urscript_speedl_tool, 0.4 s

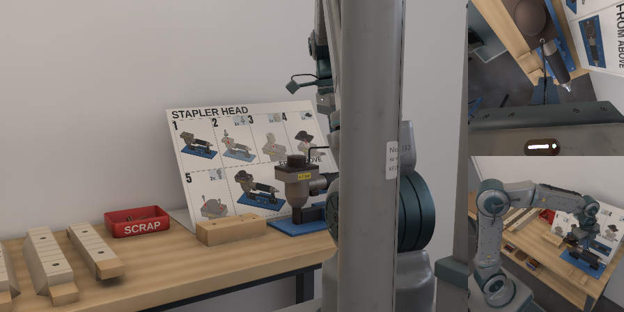R 228 174 1076, 11 99 0, -11 1 99, 3. Camera 355, 0 18 98, 100 3 0

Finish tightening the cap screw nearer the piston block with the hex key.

speedl(in_tool([0.004, 0.038, -0.035, -0.06, -0.04, -0.61]), a=5)
rq_move(255)
